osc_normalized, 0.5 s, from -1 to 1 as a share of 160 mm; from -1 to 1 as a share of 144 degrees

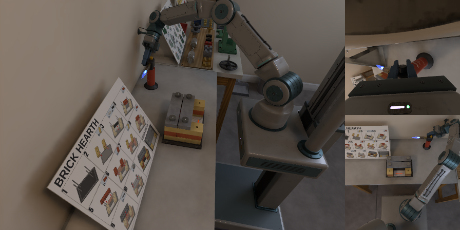R 664 -180 134, 14 66 -73, -2 -74 -67, 21. Base. Camera 397 753 683, 8 -73 -68, -98 -17 6

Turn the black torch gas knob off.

[-0.004, -0.006, -0.006, -0.137, 0.004, -0.001, 0.70, 0.000, 0.000, 0.000]
